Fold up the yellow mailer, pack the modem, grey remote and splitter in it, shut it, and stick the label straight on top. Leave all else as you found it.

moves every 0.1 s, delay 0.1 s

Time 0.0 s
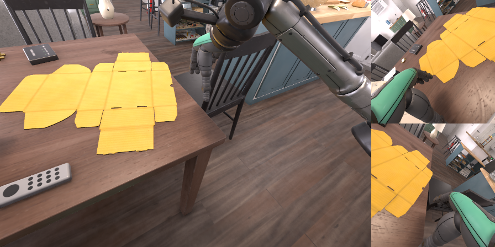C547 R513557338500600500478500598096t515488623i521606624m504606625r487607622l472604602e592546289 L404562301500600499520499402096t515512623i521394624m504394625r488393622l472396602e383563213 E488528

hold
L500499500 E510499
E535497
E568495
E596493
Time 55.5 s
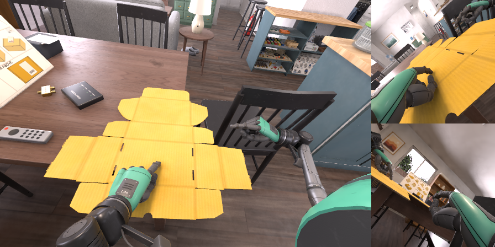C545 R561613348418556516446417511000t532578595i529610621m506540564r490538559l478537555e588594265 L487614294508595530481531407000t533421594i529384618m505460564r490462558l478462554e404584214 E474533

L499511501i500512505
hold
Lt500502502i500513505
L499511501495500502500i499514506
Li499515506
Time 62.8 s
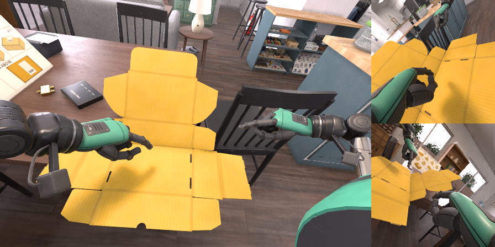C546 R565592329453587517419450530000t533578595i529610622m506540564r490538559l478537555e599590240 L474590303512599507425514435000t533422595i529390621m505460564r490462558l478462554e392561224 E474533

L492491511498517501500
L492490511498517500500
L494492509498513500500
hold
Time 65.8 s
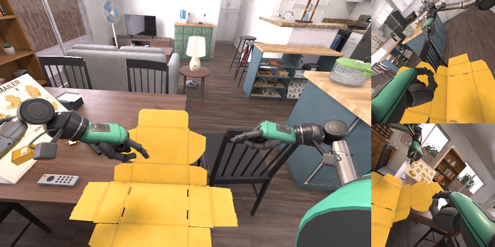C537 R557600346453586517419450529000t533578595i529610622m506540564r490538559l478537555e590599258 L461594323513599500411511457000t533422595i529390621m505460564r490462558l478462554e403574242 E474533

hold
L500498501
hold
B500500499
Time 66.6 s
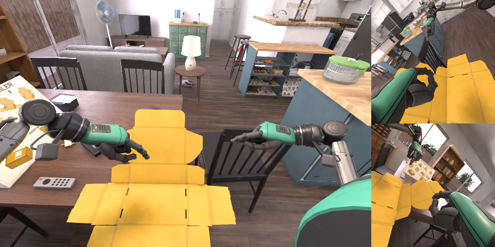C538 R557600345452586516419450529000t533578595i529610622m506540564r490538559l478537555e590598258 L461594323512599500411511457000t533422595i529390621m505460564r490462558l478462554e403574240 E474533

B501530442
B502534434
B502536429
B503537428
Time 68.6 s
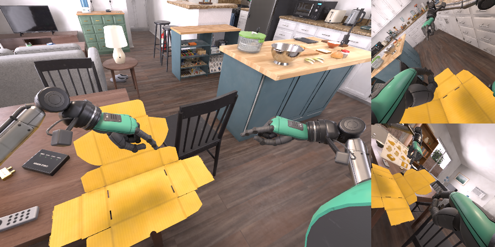C542 R567598341454586521422450536000t533578595i529610622m506540564r490538559l478537555e593597250 L471592327513599499407511465000t533422595i529390621m505460564r490462558l478462554e405572251 E479537

E571555
E545535
hold
hold
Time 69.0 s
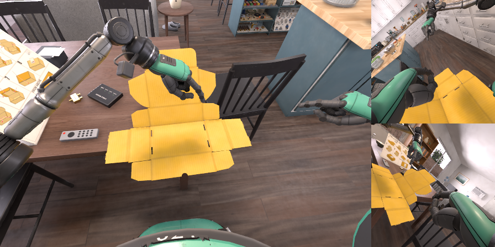C554 R596594321462586533434450556000t533578595i529610622m506540564r490538559l478537555e596592226 L499588334512599496401511492000t533422595i529390621m505460564r490462558l478462554e416568279 E495549

hold
hold
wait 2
R490511514499497499500 L490516500501494500500
R480523529498495497500 L480533500501489499500
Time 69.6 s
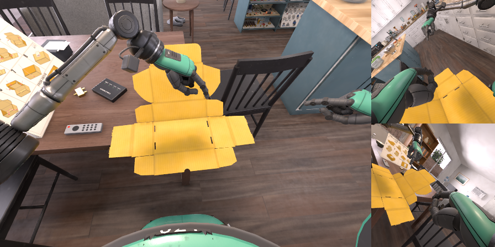C555 R598593320462586533435450557000t533578595i529610622m506540564r490538559l478537555e596592225 L501587334512599495401511493000t533422595i529390621m505460564r490462558l478462554e416567281 E496550

R475527535498494496500 L476540500501487499500
R475526535498494497500 L477539500502486499500
R476526534498494497500 L478539499502486499500
R476527534498494497500 L478540499502486499500
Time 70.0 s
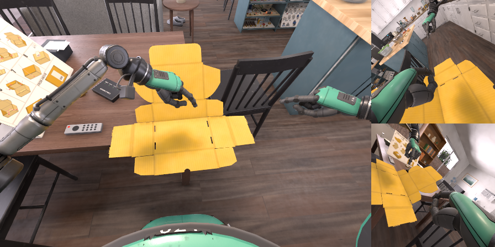C555 R588604333463589527428454553000t533578595i529610622m506540564r490538559l478537555e597592235 L492603334513599500404513475000t533422595i529390621m505460564r490462558l478462554e408574270 E496550

R476527534499494497500 L478540500502487499500
R476527534499494496500 L479540500501487499500
R475527535498494496500 L480540501501487499500
R475526535498494497500 L483538502502489500500
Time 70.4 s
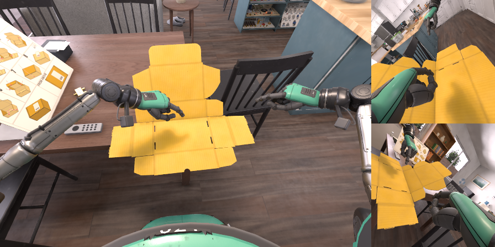C555 R577616348465591521421459547000t533578595i529610622m506540564r490538559l478537555e594591250 L482620334514599505411515456000t533422595i529390621m505460564r490462558l478462554e402579258 E496550

R475526534499494497500 L489532503501493500500
R477525532499495497500 L495526504500496500500
R485515520499497498500 L498523505
L499520506
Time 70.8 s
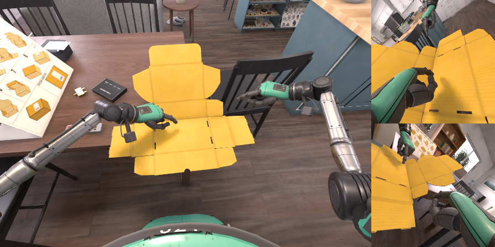C555 R567628362467593515416464540000t533578595i529610622m506540564r490538559l478537555e588586268 L477635335514599507417516446000t533422595i529390621m505460564r490462558l478462554e402582253 E496550

L500512503
hold
hold
hold
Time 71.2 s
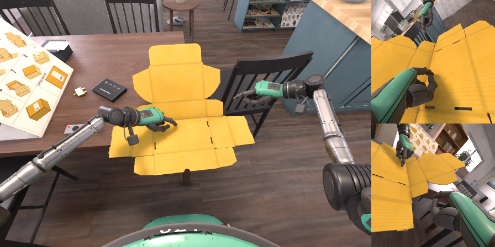C555 R565629364468594514415465540000t533578595i529610622m506540564r490538559l478537555e587586270 L477641337514599507417516446000t533422595i529390621m505460564r490462558l478462554e404584253 E496550

hold
R500500500
L500499500
hold
L501499500
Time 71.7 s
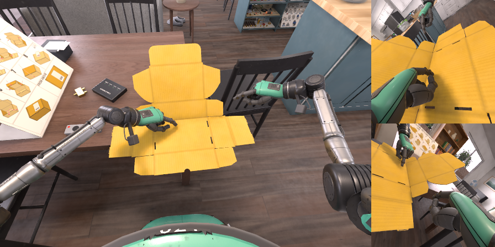C555 R566629364468594514415465540000t533578595i529610622m506540564r490538559l478537555e587586270 L477641337514599507417516446000t533422595i529390621m505460564r490462558l478462554e404584253 E496550

L501499500
hold
hold
L500502500
L499508500
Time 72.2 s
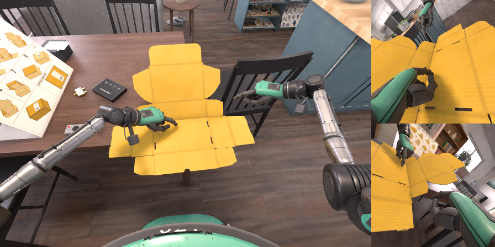C555 R566629364468594514415465540000t533578595i529610622m506540564r490538559l478537555e587586270 L477640337514599507417516446000t533422595i529390621m505460564r490462558l478462554e405584253 E496550

L499512499501500500500
L500512500
L500511499i500501500
L500512499
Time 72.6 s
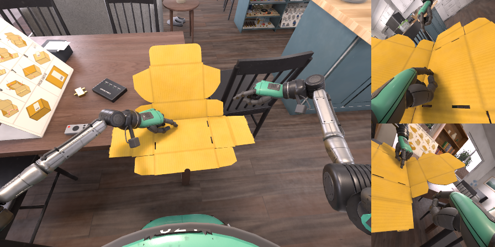C555 R566629364468594514415465540000t533578595i529610622m506540564r490538559l478537555e587586270 L477644338515598509418518446000t533422595i529388620m505460564r490462558l478462554e406585253 E496550

L500512499
L500513499
L500513499i500504502
L500514499i499507503
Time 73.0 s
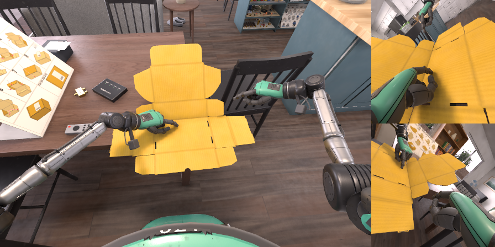C555 R566629364468594514415465540000t533578595i529610622m506540564r490538559l478537555e587586270 L477645338517598511418520446000t533422595i529385619m505460564r490462558l478462554e406585253 E496550

L501514499i499508504
Li499510505
Li499511505
Li499510504
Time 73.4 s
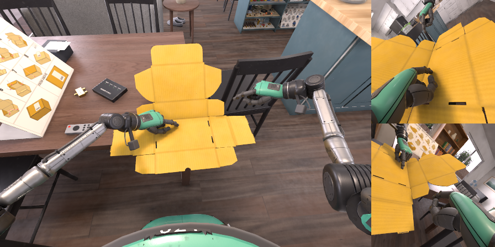C555 R566629364468594514415465540000t533578595i529610622m506540564r490538559l478537555e587586270 L477645338519598511419522446000t533422595i529384619m505460564r490462558l478462554e406586253 E496550

Li499511504
R497508505 L500514498i499511505
R491520512 L499516498
R483525514500501500500 Li499512505
R475523510501501501500 L500517498i498516506
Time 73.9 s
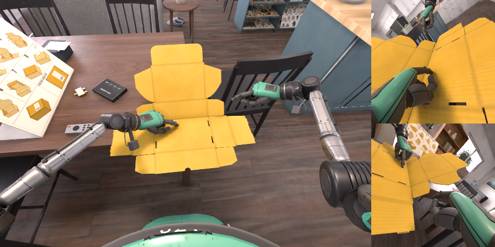C555 R564633366468594514415465540000t533578595i529610622m506540564r490538559l478537555e585585273 L477645339519597512419522446000t533422595i530384619m505460564r490462558l478462554e406586253 E496550

R475516499501501502500 Li498517506
R482505485501501503500 L500517498i498518506
R491495473502502503500 Li498518506
R496491467502503503500
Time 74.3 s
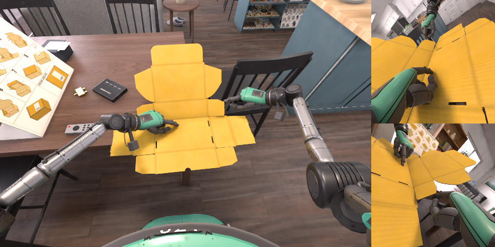C555 R554639365466593516417462541000t533578595i528610622m506540564r490538559l478537555e581589270 L478645339520597512419523446000t533422595i530385619m505460564r490462558l478462554e406586252 E496550

R494493465501505502500 L499518497i497519506
R486498466500507501500
R476501471499509500500i501501499 Li497520506
R468500479499510500500 Li498521506
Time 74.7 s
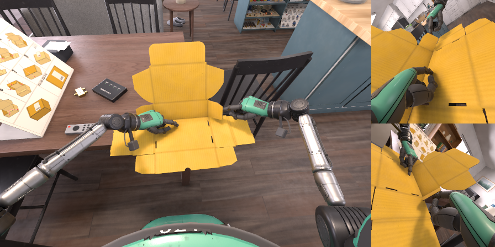C555 R551635352465591520420459545000t533578595i528609622m506540564r490538559l478537555e582597249 L478645339520597512419524446000t533422595i529386620m505460564r490462558l478462554e406586253 E496550

R462500488498510499500e480509474
R460503498497510497500e477508486 Li498522506
R461507508496511495500e481505498 Li498522506
R465512516495513495500e488503508 Li497523506
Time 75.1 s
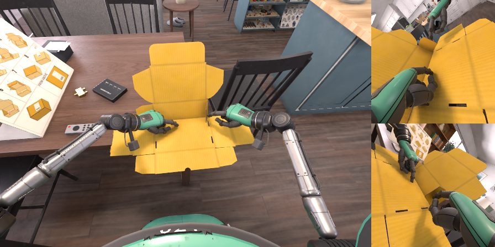C555 R535635343470593524429462559000t533578595i529610621m506540564r490538559l478537555e574601238 L478645339520597512419524446000t533422595i529387620m505460564r490462558l478462554e406586253 E496550

R475511516497510496500e493501510
R488507509499505498500e497500505 Li497524506
R503498502501498501500e513496503
R516491498503490503500e528493503 Li497524507
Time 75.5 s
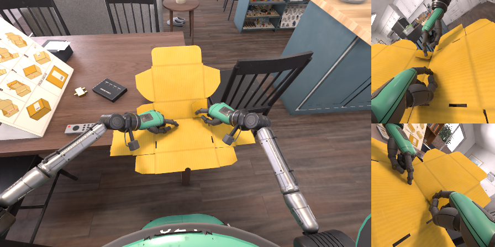C555 R525639348479595523436469570000t533578595i529610621m506540564r490538559l478537555e571602240 L478645339520597512419524446000t533422595i529388620m505460564r490462558l478462554e406586252 E496550

R525483501503489504500e530491506 Li497525507
R527474509502492503500i500500501e523491511 Li497526507
R524472518501492502500
R520477524500489501500
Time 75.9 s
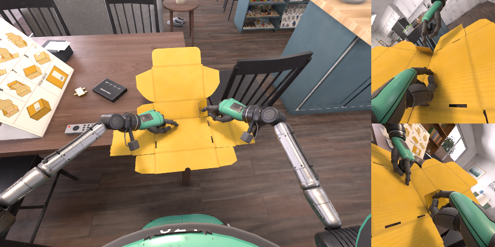C555 R533631348472593524429463560000t533578595i529611621m506540564r490538559l478537555e581599243 L478645339520597512419524446000t533422595i529388621m505460564r490462558l478462554e406586253 E496550

R516482527499485500500 Li497526506
R513484528499484500500
R512491511501488502500
R511504480503494506500 Li497527506
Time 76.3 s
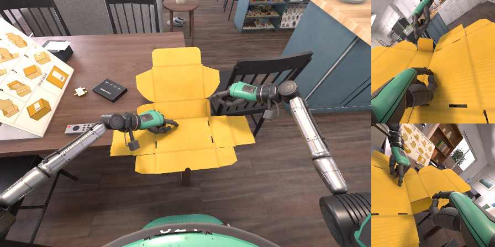C555 R540622358467593518419462544000t533578595i529610622m506540564r490538559l478537555e585592260 L478645339521597512419524446000t533422595i529389621m505460564r490462558l478462554e406586253 E496550

R511513458504499509500
R511514453504501510500
R511515453504501509500 L497519497i497528506
R511515453504501509500
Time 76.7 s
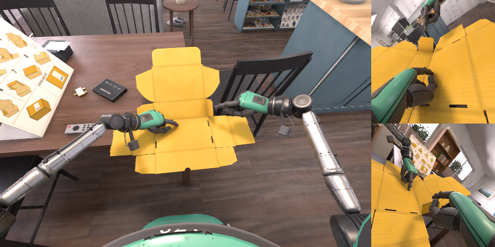C555 R544625344456587522422451538000t533578595i529610622m506540564r490538559l478537555e588596246 L478645339521597513419524446000t533422595i529389621m505460564r490462558l478462554e406586253 E496550

R510515453504501510500
R510515453504501510500 Li497528505
R509516453504501510500
R507518454504500510500
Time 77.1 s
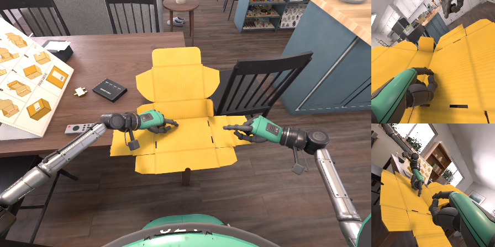C555 R549630324445578529430438535000t533578595i529610622m506540564r490538559l478537555e585597224 L478645339521597512419524446000t533422595i529389621m505460564r490462558l478462554e406586253 E496550

R504523456504499510500
R500529459504499510500
R496534462504499510500 Li496528505
R493536465504498510500e495500495
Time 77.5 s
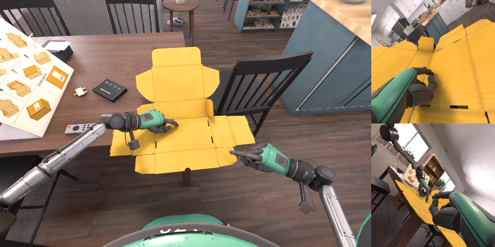C555 R551639304434567534440425530000t533578595i529610622m506540564r490538559l478537555e578596210 L478645339521597512419524446000t533422595i529390621m505460564r490462558l478462554e406586253 E496550

R494529474503498508500e502500500
R497515489
Li497528506
hold
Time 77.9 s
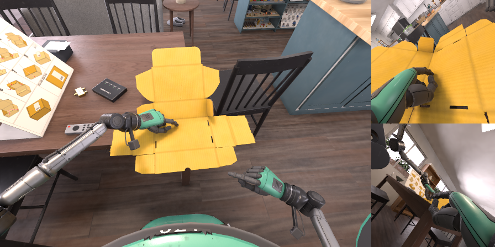C555 R548649293426557536449418525000t533578595i529610622m506540564r490538559l478537555e576596209 L478645339521597512419524446000t533422595i528390621m505460564r490462558l478462554e406586253 E496550

hold
hold
hold
R501501503
hold
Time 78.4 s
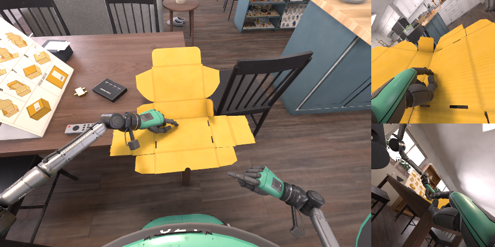C555 R548649293426557536449418525000t533578595i529610622m506540564r490538559l478537555e577596209 L478645339521597512419524446000t533422595i529390621m505460564r490462558l478462554e406586253 E496550

hold
hold
L491520497496501506500
L483521498498502504500
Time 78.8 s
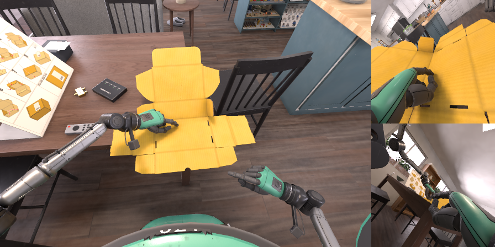C555 R548649293426557536448418525000t533578595i529610622m506540564r490538559l478537555e577597209 L478645339521597512419524446000t533422595i529390621m505460564r490462558l478462554e406586253 E496550

L476520499498502503500
L472517500i494531506
L471515500i493532506
L471516501i493533506
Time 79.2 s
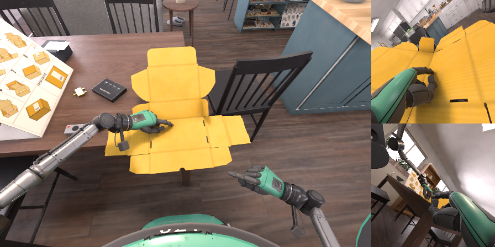C555 R548649293426557536449418525000t533578595i529610622m506540564r490538559l478537555e576597209 L471646340524596513419528448000t533422595i531387620m505460564r490462558l478462554e404585251 E496550

L471516501i493532506
L471516500i493533506
L476517499497500506500i492534506
L484517499
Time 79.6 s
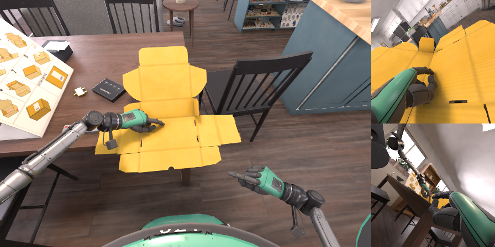C555 R548650293426557536449418525000t533578595i529610622m506540564r490538559l478537555e576597209 L462646341524596513419528449000t533422595i531388620m505460564r490462558l478462554e402584250 E496550

Li493535506
Li493535506
hold
R488504502500500501500
R470511502501500501500e495502503 L492517498
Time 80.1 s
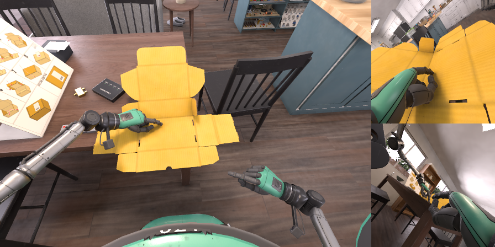C555 R548650293426557536449418525000t533578595i529610622m506540564r490538559l478537555e576597209 L461646341525596514419528449000t533422595i530387620m505460564r490462558l478462554e402584250 E496550

R457516503501500502500e497502504
R453518502501500502500e495503506 Li492535506
R453518503501501502500e493505508
R453516504e491505510
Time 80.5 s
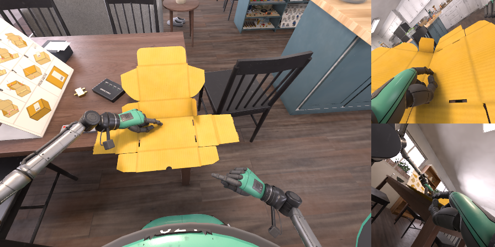C555 R535655294424555536451416524000t533578595i529610622m506540564r490538559l478537555e574598211 L461646341525596514419528449000t533422595i530387620m505460564r490462558l478462554e402584250 E496550

R458512507500500501500e487506511
R466505514500501501500e485506512 L492518499
R472500520e487506512 Li493535506
R475498522
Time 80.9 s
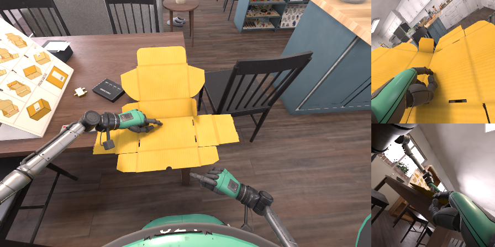C555 R514660297423552538453415523000t533578595i529610622m506540564r490538559l478537555e569601217 L461646341525596514418528450000t533422595i529387620m505460564r490462558l478462554e402584250 E496550

R481489518499502498500
R492474510498503496500
R499464506497505494500
R500460511496507492500i500501499
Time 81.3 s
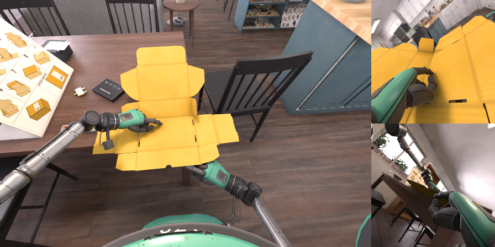C555 R507656303425554539453416525000t533578595i529610622m506540564r490538559l478537555e566601216 L461646341525596514419529450000t533422595i529387620m505460564r490462558l478462554e402584249 E496550

R498463519494508490500e520491486
R497469528492508489500i499502499r499499499e528493502 Li494535506
R498477531491507488500e535495517
R499485529490507487500i498504498e539494529
